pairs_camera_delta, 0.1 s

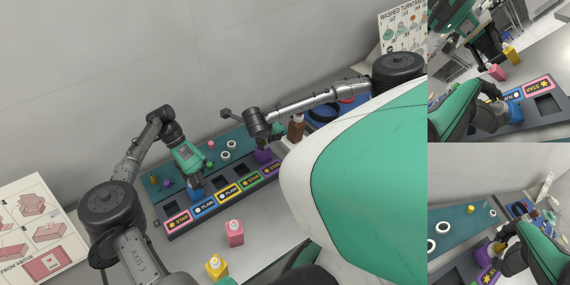R 167 4 855, 9 66 74, 55 -66 51, 26, tips 11 27 123, 24 69 125, 6 67 125, -10 42 57, -22 41 51. L -66 120 783, 10 66 74, -67 -50 54, 26, tips 21 -27 124, 24 -67 125, 6 -69 125, -10 -43 56, -22 -41 51. Base. Camera 776, -10 -66 -74

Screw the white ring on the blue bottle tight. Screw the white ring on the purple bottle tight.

R: position x=-1 y=-1 z=+1 rotation rx=-0.1 ry=-0.5 rz=-0.6 grip=-14 thumb thumb_x=-1 thumb_y=+1 thumb_z=+0 index index_x=-1 index_y=-1 index_z=+0 middle middle_x=+0 middle_y=+1 middle_z=+0 ring ring_x=+0 ring_y=+0 ring_z=+0 little little_x=+1 little_y=+0 little_z=+0 | L: position x=+1 y=-1 z=+1 rotation rx=+0.2 ry=+0.0 rz=+0.5 grip=-15 thumb thumb_x=-10 thumb_y=-11 thumb_z=-3 index index_x=-1 index_y=+4 index_z=-1 middle middle_x=+1 middle_y=+7 middle_z=-2 ring ring_x=+0 ring_y=+0 ring_z=+0 little little_x=+1 little_y=+1 little_z=+1 | base forward=+0 left=+0 turn_left=+0.0
